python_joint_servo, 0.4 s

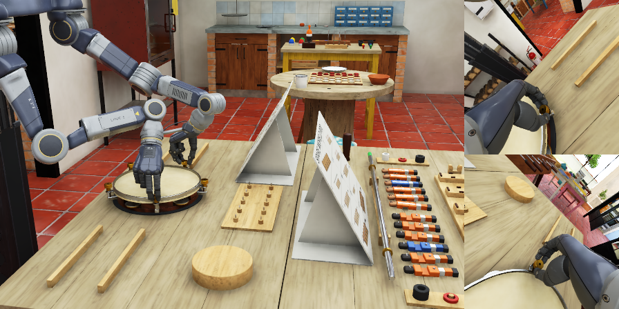R joints 2 31 -43 73 -14 -113 110, 486 -147 72, 0 0 -100, 16 -99 0, 15, tips 14 31 124, 24 62 126, 6 61 125, -10 43 56, -22 42 51. L joints 3 58 -56 33 53 -116 -168, 487 141 70, 0 0 -100, 97 -25 0, 15, tips 15 -32 124, 24 -62 125, 6 -62 124, -10 -43 56, -22 -42 51. Torso joints 709. Base. Camera 963 -1412 654, -19 93 -33, 98 20 -1
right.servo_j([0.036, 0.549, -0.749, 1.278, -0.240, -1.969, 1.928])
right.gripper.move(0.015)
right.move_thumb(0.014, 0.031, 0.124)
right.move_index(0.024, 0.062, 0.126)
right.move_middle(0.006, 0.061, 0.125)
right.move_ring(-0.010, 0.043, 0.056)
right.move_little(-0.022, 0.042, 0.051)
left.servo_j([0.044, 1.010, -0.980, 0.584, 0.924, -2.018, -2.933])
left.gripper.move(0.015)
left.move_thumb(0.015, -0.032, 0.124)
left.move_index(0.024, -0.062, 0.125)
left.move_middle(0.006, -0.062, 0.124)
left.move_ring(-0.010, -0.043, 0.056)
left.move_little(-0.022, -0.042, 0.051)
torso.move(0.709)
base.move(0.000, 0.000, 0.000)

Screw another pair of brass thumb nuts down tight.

right.servo_j([0.256, 0.407, -0.912, 1.500, -0.333, -1.733, 1.496])
right.gripper.move(0.025)
right.move_thumb(0.014, 0.026, 0.124)
right.move_index(0.024, 0.067, 0.126)
right.move_middle(0.006, 0.067, 0.125)
right.move_ring(-0.010, 0.043, 0.058)
right.move_little(-0.022, 0.041, 0.053)
left.servo_j([0.132, 0.975, -0.858, 0.608, 1.031, -1.969, -2.555])
left.gripper.move(0.023)
left.move_thumb(0.015, -0.028, 0.124)
left.move_index(0.024, -0.066, 0.125)
left.move_middle(0.006, -0.066, 0.124)
left.move_ring(-0.010, -0.043, 0.055)
left.move_little(-0.021, -0.041, 0.052)
